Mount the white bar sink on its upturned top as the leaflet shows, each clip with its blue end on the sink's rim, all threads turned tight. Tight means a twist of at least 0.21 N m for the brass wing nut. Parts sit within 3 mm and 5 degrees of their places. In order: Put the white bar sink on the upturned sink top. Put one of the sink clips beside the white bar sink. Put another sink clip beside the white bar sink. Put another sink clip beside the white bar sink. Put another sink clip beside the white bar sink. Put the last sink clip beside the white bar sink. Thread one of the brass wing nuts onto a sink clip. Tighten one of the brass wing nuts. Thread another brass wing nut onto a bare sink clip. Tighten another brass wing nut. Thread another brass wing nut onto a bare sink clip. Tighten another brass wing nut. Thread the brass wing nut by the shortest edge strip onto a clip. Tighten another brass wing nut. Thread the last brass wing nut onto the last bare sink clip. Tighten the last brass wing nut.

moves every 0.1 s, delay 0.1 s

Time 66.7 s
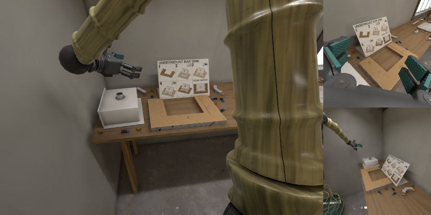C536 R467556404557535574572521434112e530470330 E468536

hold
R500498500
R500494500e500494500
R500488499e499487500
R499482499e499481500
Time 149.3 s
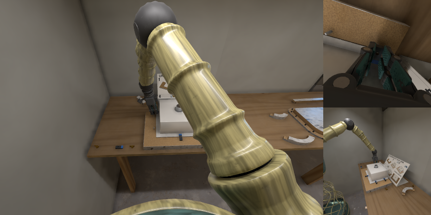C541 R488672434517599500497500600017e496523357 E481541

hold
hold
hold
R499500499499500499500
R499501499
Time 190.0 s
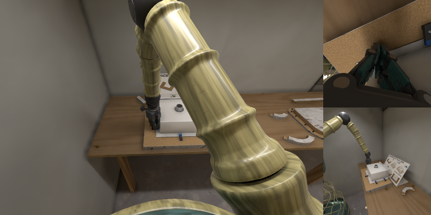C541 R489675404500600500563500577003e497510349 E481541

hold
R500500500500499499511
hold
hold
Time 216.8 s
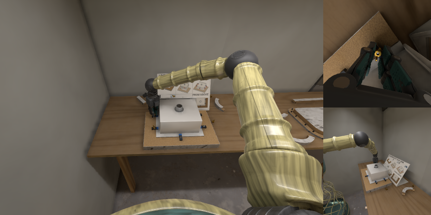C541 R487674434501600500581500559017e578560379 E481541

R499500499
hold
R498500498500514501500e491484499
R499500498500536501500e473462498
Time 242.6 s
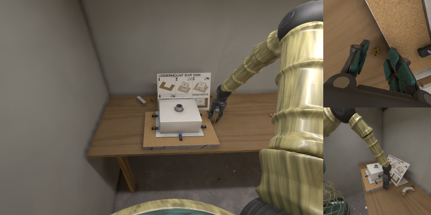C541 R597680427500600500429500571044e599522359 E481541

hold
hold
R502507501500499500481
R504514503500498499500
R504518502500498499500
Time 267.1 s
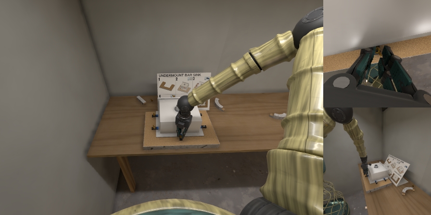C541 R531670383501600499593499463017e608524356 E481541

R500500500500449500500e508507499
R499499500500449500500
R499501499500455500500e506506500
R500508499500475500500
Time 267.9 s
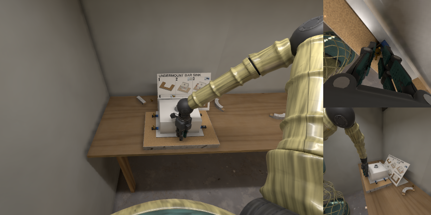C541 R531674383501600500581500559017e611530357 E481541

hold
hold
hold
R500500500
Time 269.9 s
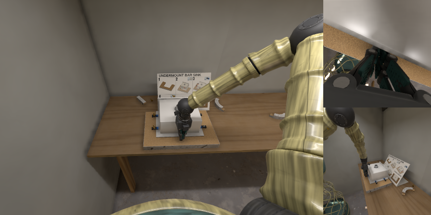C541 R532674383500600499600500508003e610529357 E481541

R500499500500552500500e493495501
R501499500500552500500e495497500
R501499500500552500500
R501499500500552500500e494494500
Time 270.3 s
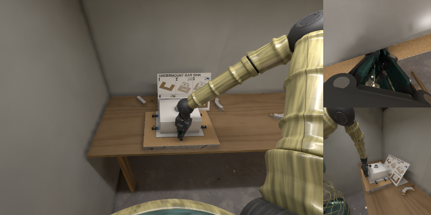C541 R531674383500600500576500436003e608527358 E481541

R501499500499552499500
R501499500499552500500e493493500
R501499500500552500500e493493500
R502499499500552499500
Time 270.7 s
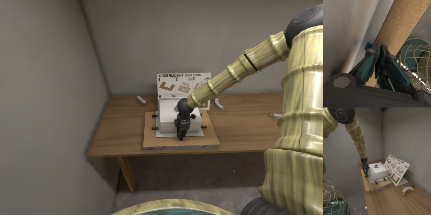C541 R531674384499600499509499400003e604524358 E481541

R502499499500552500500e489491500
R501499499500552500500
R501499499499552500500e487490500
R501499499499552500500e487490500
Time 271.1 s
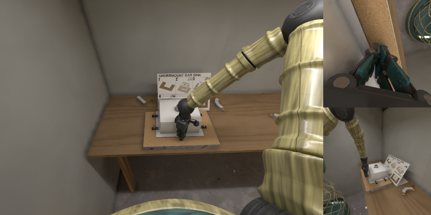C541 R531674384499600500436499423003e599520358 E481541

R501499498499552499500e484489500
R501499498499552499500e480487500
R500499498499552499500e478486500
R500499498499552500500
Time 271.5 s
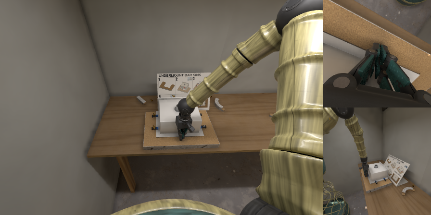C541 R531674384499600500401499490003e592515358 E481541

R500499498499553500500e472485500
R500499498499555500500e469485500
R499499498499556500500e464484499
R499499499499557500500e460485498
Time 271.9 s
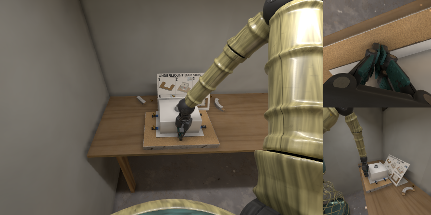C541 R532674384499600501424499564003e579509358 E481541

R499499499499558500500e458486497
R499498499500559500500e457486496
R499498499500559499500
R498498500500556499500e464492496
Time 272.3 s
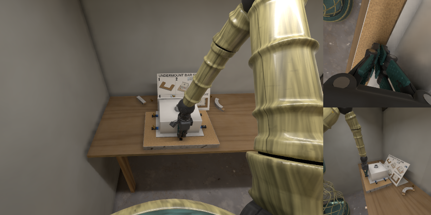C541 R532674384499600500501500600003e562503358 E481541

R498498500500549500500
R499498500500542500500
R499498501500535500500
R499498501501519499500
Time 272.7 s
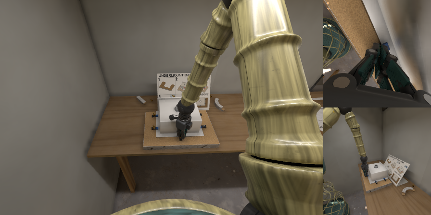C541 R531674383500600500569501572003e548500356 E481541

R499498501501505499500
hold
hold
R499498501500499500511
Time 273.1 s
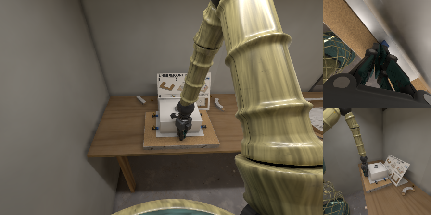C541 R532674384500600500581500559003e542500356 E481541

hold
hold
hold
R500498499500500500500
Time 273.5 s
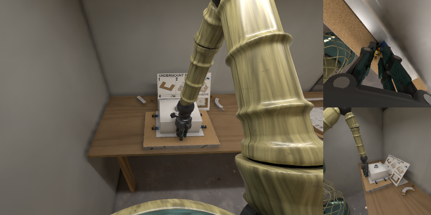C541 R532674384500600500581500559017e543499356 E481541

R500492499e497493495
R500488499500492500500e499490493
R500492499500470500500e509495496
R500498499500450500500e520500501
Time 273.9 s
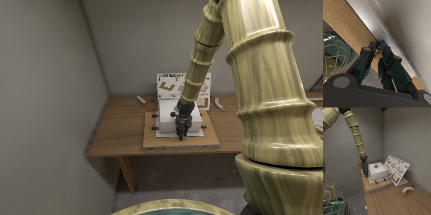C541 R532671384500600500578500563017e542497354 E481541

R500500500500442500500
R500500501500442500500e529504504
R500500500500442500500
R500500499500441500500e537507503
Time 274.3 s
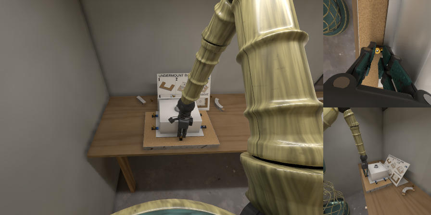C541 R531671384500600500508500600017e552498354 E481541

R500500499500441500500e542510503
R500500500500442500500e546513503
R500500500500442500500e547517504
R500500500500442500500e546518503
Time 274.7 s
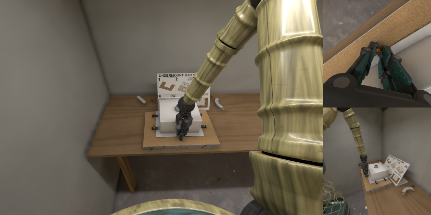C541 R532670384500600500427500568017e570502356 E481541

R499499500501444500500e541518501
R499499500500446500500
R500500499500447500500e531517501
R500500499500447500500
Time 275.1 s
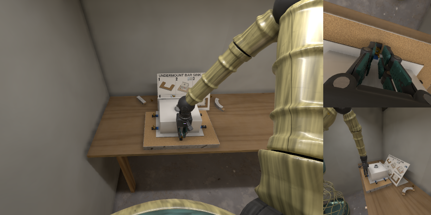C541 R531670384500600500401499489017e588509356 E481541

R499500499500447500500e523516500
R499500500500448500500
R500500500500449500500e520513499
R499500500500449500500
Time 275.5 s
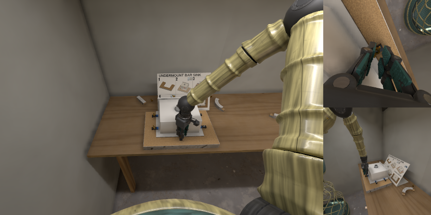C541 R532671384500600499439499421017e598516356 E481541

R500500499500449500500e514511500
R499499500500449500500e514511499
R500500500500449500500
R500500500500449500500e510509500
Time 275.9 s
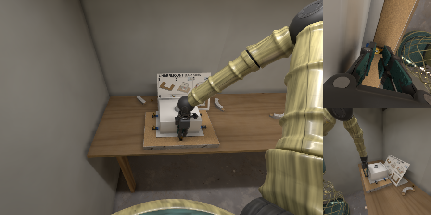C541 R532671384500600499512499401017e605521356 E481541

R500500499500449500500
R499500499500449500500e508508500
R499500500500449500500
R500499500500449500500e508507499
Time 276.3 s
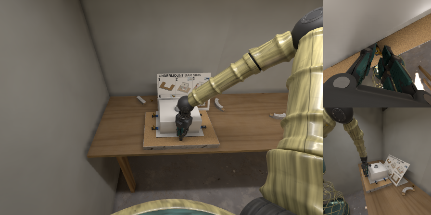C541 R531671384500600499578499438017e608525356 E481541

R500499500501448500500
R500500499500448500500e507506499
R499500499500449500500
R499500500500450500500e506506499
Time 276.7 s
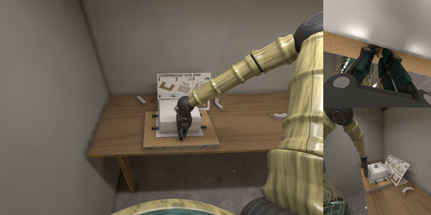C541 R532671384501600500599499512017e611528356 E481541

R499504500500464500500
R500511500500485500500
R500510500
hold
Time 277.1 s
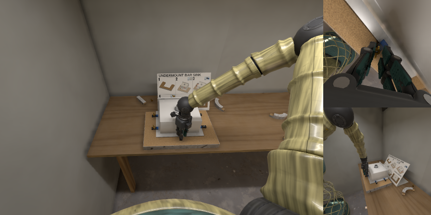C541 R531673384501600500581499559017e612530357 E481541

hold
hold
hold
R499500500500500500483
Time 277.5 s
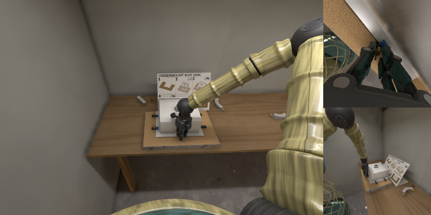C541 R532674384500600500581499559017e611530357 E481541

hold
hold
hold
R500500500500506500500
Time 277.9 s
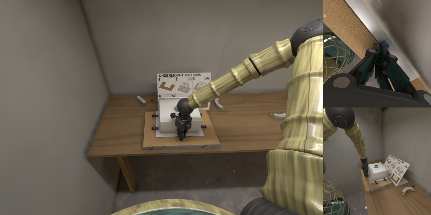C541 R531674384500600500581500559003e611530357 E481541

R500500500500526500500e500498500
R500500500500543500500e498498501
R500500499500550500500e496498501
R500500500500551500500
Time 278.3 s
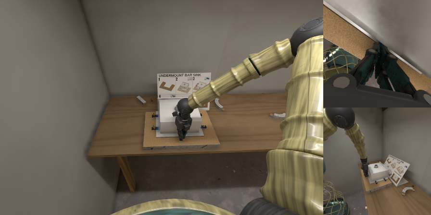C541 R531674384500600500596500527003e611530357 E481541

R500500500500551500500e496496500
R500500499500551500500
R500500499500551500500e495496501
R500500499499551499500
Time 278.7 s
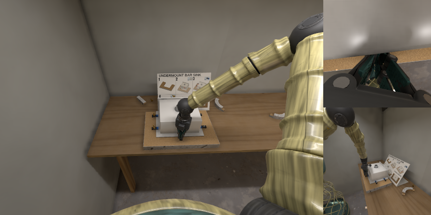C541 R531674384500600500588500452003e609528357 E481541

R500500499499551500500e495496501
R500500499500551500500e496496500
R501500499500551500500
R501500499499550500500e493494500
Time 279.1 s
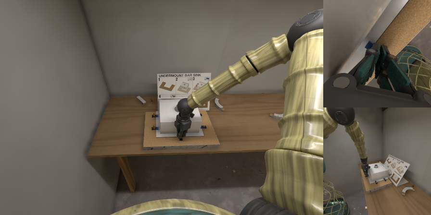C541 R531674384500600500529500404003e607526358 E481541

R500500499499550500500e494495500
R500500499500551500500e491494501
R500500499500551500500
R500500499500551500500e490492500
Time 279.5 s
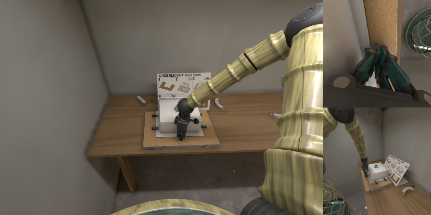C541 R531674384499600500454499411003e603523358 E481541

R500500499500551500500
R500500499500551500500e487491501
R500500499500551500500
R500500499500551500500e484489501
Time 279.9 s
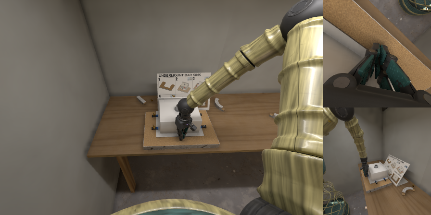C541 R531674384499600500405499468003e598519358 E481541

R500500499500551500500
R500500499500551500500e478487500
R500500499499552500500
R500500499499553500500e472486500
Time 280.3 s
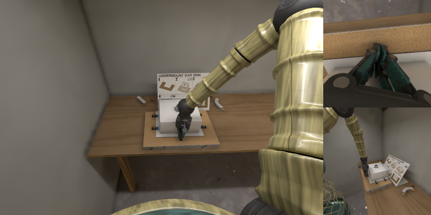C541 R531674384499600501410499544003e590514358 E481541

R500500499500554500500e468485500
R500500499500555500500
R499500499500556500500e459485499
R499500499499555500500
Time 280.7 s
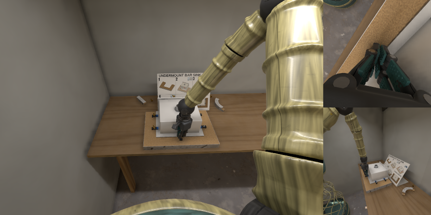C541 R531674384499600501471499596003e576507358 E481541

R499500499499547500500
R500500499500540499500e448488496
R500500499500538499500
R499500499500539499500
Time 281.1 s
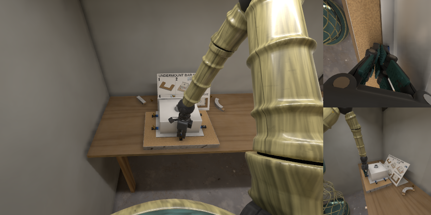C541 R531674384499600500542500591003e558502357 E481541

R499500499500539499500
R500500499499539499500
R500500499499540499500
R500500499500541499500
